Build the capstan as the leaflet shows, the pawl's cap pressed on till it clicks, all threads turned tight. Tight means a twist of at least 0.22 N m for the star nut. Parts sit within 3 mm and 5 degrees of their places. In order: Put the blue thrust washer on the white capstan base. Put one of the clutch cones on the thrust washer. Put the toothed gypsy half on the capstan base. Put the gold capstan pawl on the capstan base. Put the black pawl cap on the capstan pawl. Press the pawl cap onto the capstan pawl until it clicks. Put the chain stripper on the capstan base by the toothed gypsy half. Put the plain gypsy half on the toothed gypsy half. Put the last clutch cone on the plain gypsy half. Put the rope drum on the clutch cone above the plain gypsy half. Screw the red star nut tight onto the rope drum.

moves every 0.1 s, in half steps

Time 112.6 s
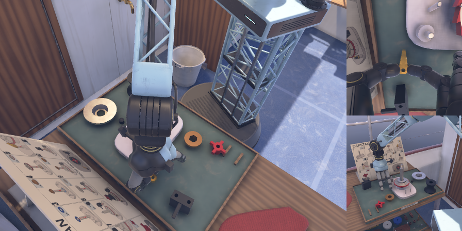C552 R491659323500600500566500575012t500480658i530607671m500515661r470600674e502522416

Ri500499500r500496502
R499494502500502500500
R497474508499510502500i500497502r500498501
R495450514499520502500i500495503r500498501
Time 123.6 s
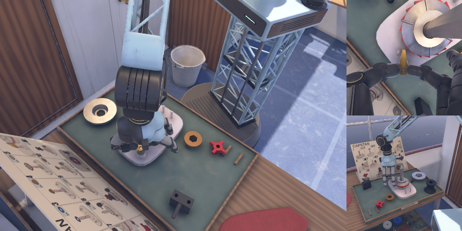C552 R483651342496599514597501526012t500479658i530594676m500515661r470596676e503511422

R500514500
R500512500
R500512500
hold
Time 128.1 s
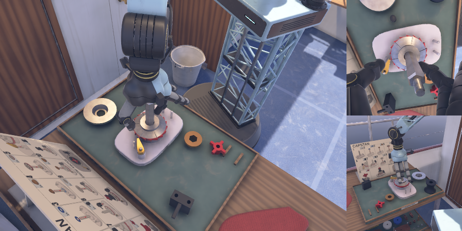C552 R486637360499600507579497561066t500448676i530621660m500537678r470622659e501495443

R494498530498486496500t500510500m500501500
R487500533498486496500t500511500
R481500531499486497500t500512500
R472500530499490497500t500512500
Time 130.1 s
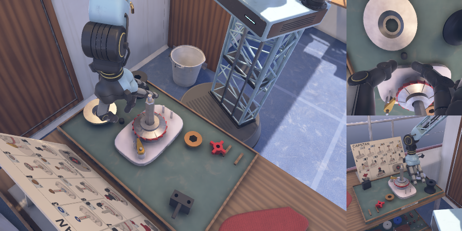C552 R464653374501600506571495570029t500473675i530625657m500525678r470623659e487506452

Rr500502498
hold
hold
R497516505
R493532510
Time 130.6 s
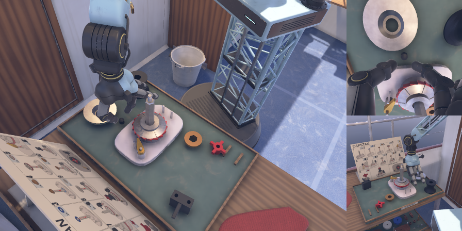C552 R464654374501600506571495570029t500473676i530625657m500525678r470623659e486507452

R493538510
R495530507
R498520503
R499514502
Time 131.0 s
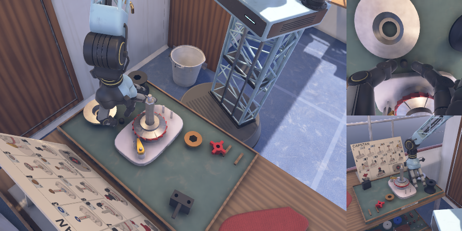C552 R463661375501600506571495570029t500473676i530625657m500525678r470623659e484511451

R500508500
R500504500
R500502500
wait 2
R502502501500498500500t500503500m500497500r500502498
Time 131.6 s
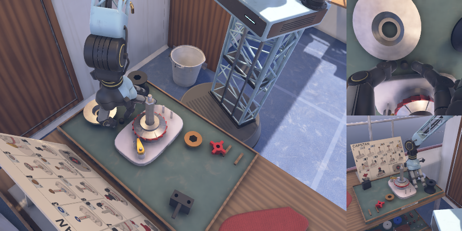C552 R463662375501600506571495570029t500473676i530625657m500525678r470623659e484512450

Rt500505500m500496500
Rm500496500
Rt500505500m500496500
Rt500505500m500496500
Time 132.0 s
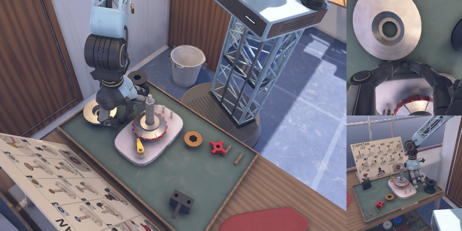C552 R463662375501600505571496571021t500477676i530625657m500521678r470622659e484512451

Rm500496500
R500500500t500505500m500496500
Rt500505500m500495500
Rt500502499i500499501m500496498r500502498
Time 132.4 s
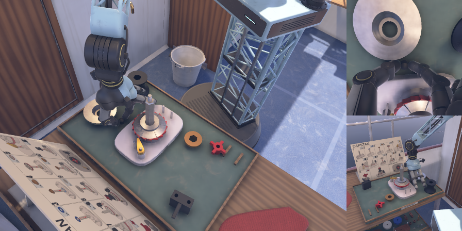C552 R463662375501600505571496571014t500481676i530625657m500518679r470622659e484512451

Rt500506497i500494505m500489495r500499501
Rt500510496i500493506m500483493r500495504
Rt500511496i500492506r500492506
R500498500t500511496i500492506m500484494r500491507
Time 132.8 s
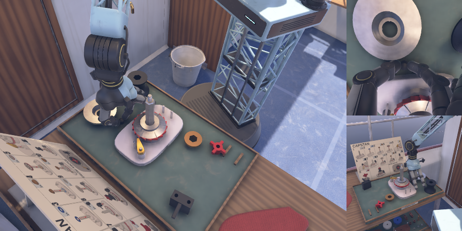C552 R463662375501600505571495571012t500481676i530618662m500516677r470617664e484512451

R500494500i500492506r500492506
R500486500i500492505r500492505
R499476497i500492505r500495503
R491460484500490500500i500492505r500496502
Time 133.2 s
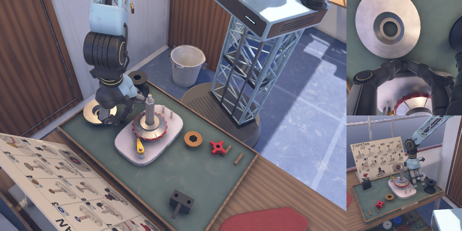C552 R463659375501600506571495571012t500481675i530608669m500516677r470607670e485510451

R481448468500478500500i500492505r500494503
R476450457500468500500i500492505
R477460455500464500500i500493504r500494503
R479468456500462500500r500494503
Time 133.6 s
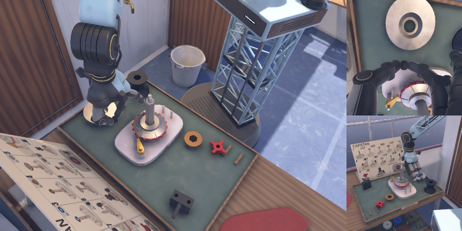C552 R459650367500600506555495583012t500481675i530599675m500516677r470601673e484511452

R479470459499462502500
R483472461499462502500r500495502
R487474462499462502500
R493480461500462500500
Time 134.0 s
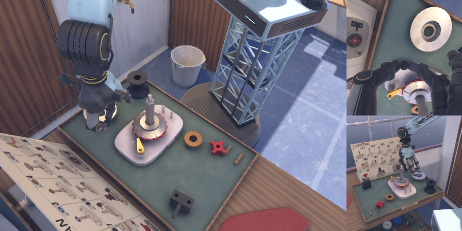C552 R456644359498600505530495595012t500481675i530597676m500516677r470595676e483514450

R498484460500462500500e502514479
R507490458499462502500
R517494458499462502500
R523498460500462500500
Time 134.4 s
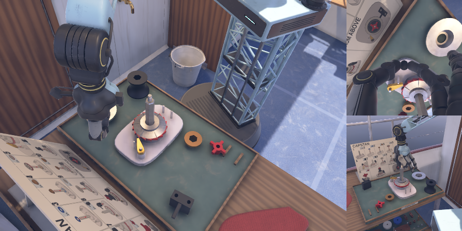C552 R457642351497600505503495600012t500481675i530597676m500516677r470594676e483517446

R523500463500462500500
R530500470499462502500
R540500477499462502500
R547500484499462502500
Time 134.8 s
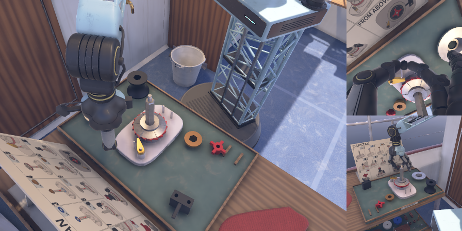C552 R463642344495600504476495597012t500481675i530597676m500516677r470594676e484519442

R550500488500462500500
R556498490500462500500
R559498492498464499500
R562500491498466499500
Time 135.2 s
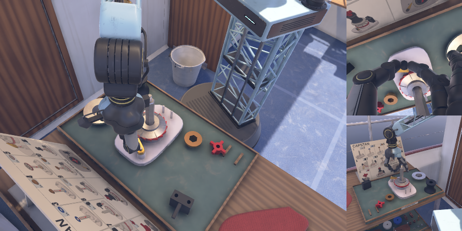C552 R474642342494600502451495587012t500481675i530597676m500516677r470594676e485518442

R558500494500472500500
R537500496500482500500
R516498499
hold
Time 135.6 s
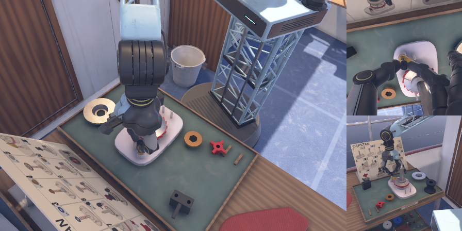C552 R482642341494600501439495579012t500481675i530597676m500516677r470594676e486517441

hold
R502502497
R503506495
R502508497
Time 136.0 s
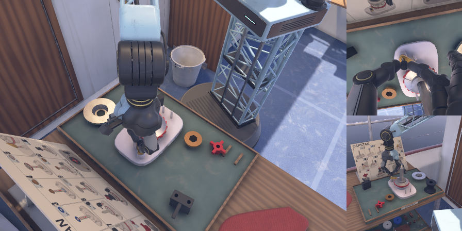C552 R482642340494600501439496579012t500481675i530597676m500516677r470594676e486517441

R501508498
R500508500
R500510500
hold
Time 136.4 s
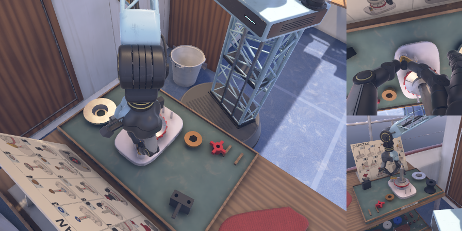C552 R482644340494600501439496579012t500481675i530597676m500516677r470594676e485519440

hold
hold
hold
R499502502
hold
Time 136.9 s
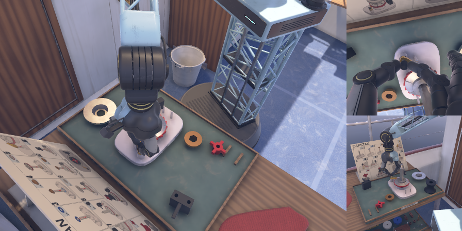C552 R482645340494600501439496579012t500481675i530597676m500516677r470594676e485519440

R500504500
R500504500
R502506501
hold
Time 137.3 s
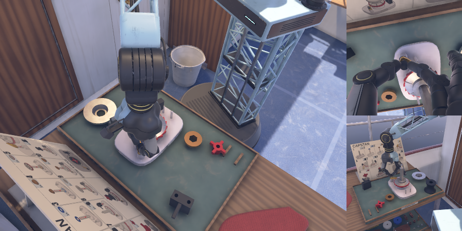C552 R482646340494600501439496579012t500481675i530597676m500516677r470594676e485519440

R500504500
hold
hold
hold
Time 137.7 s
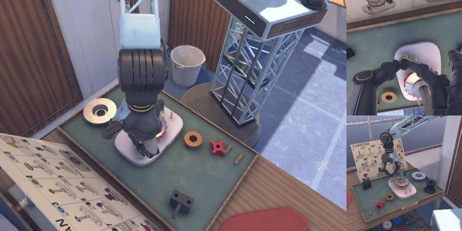C552 R482646340494600501439496579012t500481675i530597676m500516677r470594676e485520440

hold
Rt500509497m500489496
R499498502500498500500t500503499m500496499
Rt500499500m500501500
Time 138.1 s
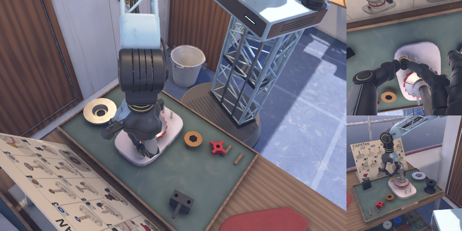C552 R482646340494600501439496579013t500481676i530597676m500517678r470594676e485520440

R500498500500500500500
R500494500t500499500
R500488500t500499500m500500499
R500484500t500497500m500503500
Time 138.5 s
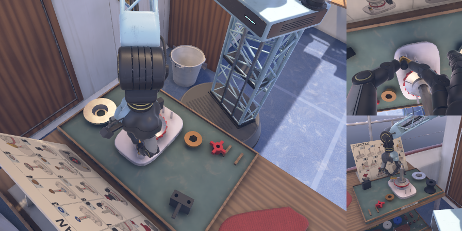C552 R482644340494600501439496579016t500479676i530597676m500518677r470594676e485519440

R502484501t500494500i500509495m500506500r500510495
Ri500516490r500519489
R500496500i500516490m500503500r500520488
Ri500516489r500519487
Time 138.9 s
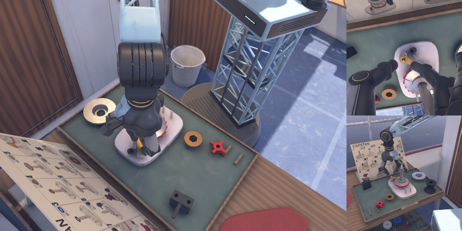C552 R482643340494600501439496579026t500474676i530612667m500524678r470613666e485518441

Ri500513490r500513491
Ri500510492r500508494
Rr500504497
hold
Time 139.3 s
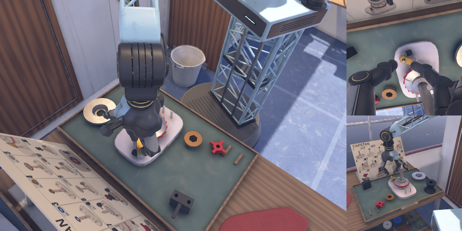C552 R482643340494600501439496579027t500474676i530624658m500524678r470624657e485518441

R499506497500490500500
R499514494497478501500
R499518494496472499500
R499518497496470499500r500501499
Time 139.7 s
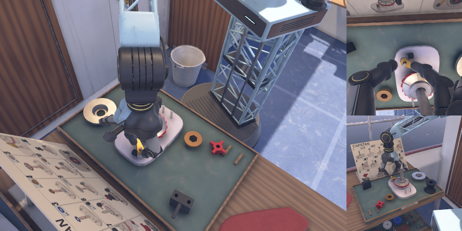C552 R482646339495600499428497569027t500474676i530624658m500524678r470624658e484520441

R500516500496470499500
R500516500494470498500
R499516502494474498500
R499514502496480499500e491508506
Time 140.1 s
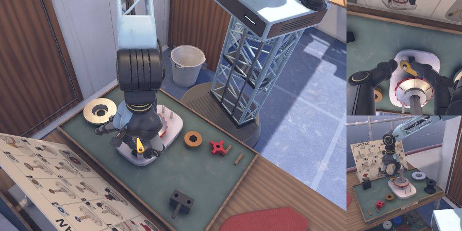C552 R482649339496600494415500553027t500474676i530624658m500524678r470623658e480524444

R500508500
R500502500500496500500
hold
Rr500502498
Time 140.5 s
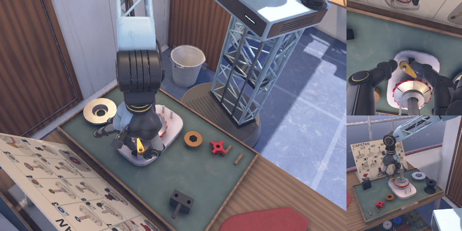C552 R482650339496600494414500550027t500474676i530624658m500524678r470623658e480524444

R500502500
R503510499
R504520501
R504522501
